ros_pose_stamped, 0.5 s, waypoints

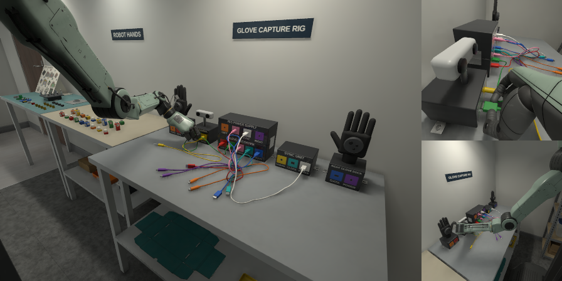R 716 112 34, 49 -5 -87, -16 -99 -3, 6, tips 20 37 129, 24 71 132, 8 54 76, -13 52 68. Base. Camera -70 -559 467, 74 53 -40, 59 -81 1
pose: {position: {x: 0.7163, y: 0.1121, z: 0.0335}, orientation: {x: 0.964, y: -0.083, z: 0.254, w: 0.005}}
gripper: {position: 0.0064}
thumb: {thumb_x: 0.0201, thumb_y: 0.0372, thumb_z: 0.1289}
index: {index_x: 0.0239, index_y: 0.0713, index_z: 0.1319}
middle: {middle_x: 0.0081, middle_y: 0.0541, middle_z: 0.0755}
ring: {ring_x: -0.0134, ring_y: 0.0516, ring_z: 0.0676}
base: {forward: 0.0000, left: 0.0000, turn_left: 0.000}

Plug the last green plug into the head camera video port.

pose: {position: {x: 0.7214, y: 0.1093, z: 0.0325}, orientation: {x: 0.962, y: -0.091, z: 0.251, w: 0.051}}
gripper: {position: 0.0000}
thumb: {thumb_x: 0.0257, thumb_y: 0.0636, thumb_z: 0.1142}
index: {index_x: 0.0298, index_y: 0.0458, index_z: 0.1144}
middle: {middle_x: 0.0081, middle_y: 0.0541, middle_z: 0.0756}
ring: {ring_x: -0.0135, ring_y: 0.0516, ring_z: 0.0677}
